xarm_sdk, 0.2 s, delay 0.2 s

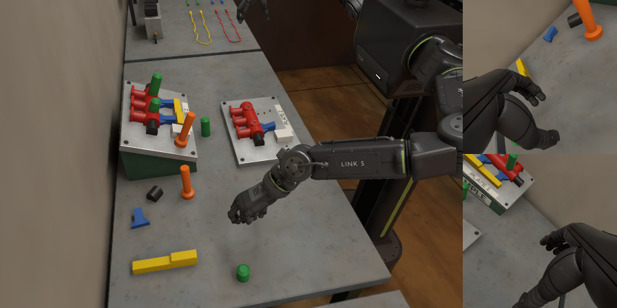R 410 -340 277, 0 0 -100, 100 0 0, 81, tips 13 -10 103, 18 89 104, 3 90 105, -11 90 102, -24 88 86. L 569 363 86, -1 -1 -100, -100 -2 1, 43, tips 13 -11 104, 20 -67 105, 5 -68 104, -8 -34 56, -18 -32 50. Base. Camera 697 840 749, -13 -72 -68, -99 17 0
right.set_servo_cartesian([410.5, -339.6, 276.8, 179.9, 0.1, 90.1])
right.set_gripper_position(850)
right.move_thumb(12.6, -10.4, 103.3)
right.move_index(17.7, 89.0, 104.3)
right.move_middle(3.3, 89.6, 105.3)
right.move_ring(-10.5, 89.9, 102.2)
right.move_little(-23.7, 87.9, 85.8)
left.set_servo_cartesian([569.1, 362.6, 86.3, 179.5, -0.5, -89.1])
left.set_gripper_position(457)
left.move_thumb(12.7, -11.5, 104.1)
left.move_index(19.7, -67.1, 105.1)
left.move_middle(5.2, -67.6, 104.5)
left.move_ring(-8.0, -33.9, 55.9)
left.move_little(-17.7, -32.4, 49.6)
base.move(0.0, 0.0, 0.0)

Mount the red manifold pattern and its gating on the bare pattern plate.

right.set_servo_cartesian([410.5, -339.4, 276.6, 180.0, 0.1, 90.1])
right.move_thumb(12.5, -10.3, 103.3)
left.set_servo_cartesian([599.9, 459.0, 68.7, 180.0, -0.1, -88.6])
left.set_gripper_position(453)
left.move_thumb(12.8, -11.3, 104.1)
left.move_middle(5.2, -67.0, 104.5)
left.move_little(-17.5, -32.4, 49.7)
